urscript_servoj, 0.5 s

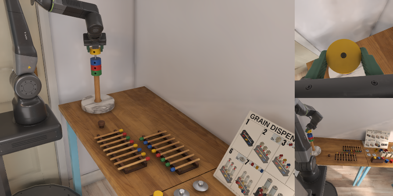R joints -2 8 98 44 63 -85, 445 106 341, 23 63 -74, 94 -33 1, 57. Torso joints 484. Camera -113 -1326 800, 48 76 -44, 85 -52 2
servoj([-0.0387, 0.1414, 1.7056, 0.7662, 1.1080, -1.4840])
rq_move(124)
set_torso([0.484])

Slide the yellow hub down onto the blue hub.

servoj([-0.0377, 0.1588, 1.7270, 0.7786, 1.0812, -1.5062])
rq_move(148)
